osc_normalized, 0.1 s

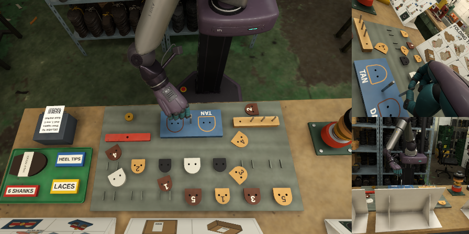R 456 -182 996, 6 6 -100, 76 64 8, 0, tips 17 36 106, 19 53 108, 7 45 65, -10 42 58, -22 41 53. Base. Camera 743 -155 1634, -39 -6 -92, 0 100 -7

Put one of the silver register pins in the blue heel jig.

[-0.002, -0.060, -0.100, 0.000, 0.000, 0.000, 1.00, 0.000, 0.000, 0.000, 0.000, 0.000, 0.000, 0.000, 0.000, 0.000, 0.000, 0.000, 0.000, 0.000, 0.000, 0.000, 0.000, 0.000, 0.000]
